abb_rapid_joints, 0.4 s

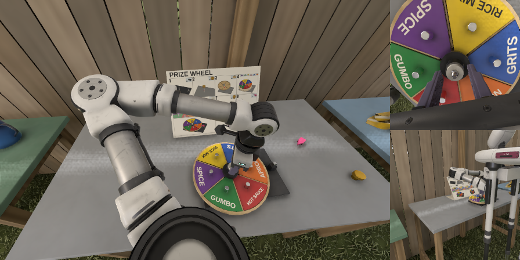R joints -36 108 81 139 72 88 9, 493 -162 93, 3 9 -100, 92 -39 0, 42. Torso joints 577. Base. Camera 249 -7 548, 68 -6 -73, -9 -100 0
MoveAbsJ [-36.3,107.9,81.0,139.4,72.3,87.7,9.4], vmax, fine, tool0;
g_MoveTo 42.4;
Set_torso [576.8];
Set_base [0.0,0.0,0.0];

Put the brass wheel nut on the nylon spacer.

MoveAbsJ [-33.2,109.6,76.2,135.9,67.2,90.8,8.1], vmax, fine, tool0;
g_MoveTo 58.4;
Set_base [-0.1,-0.2,0.0];
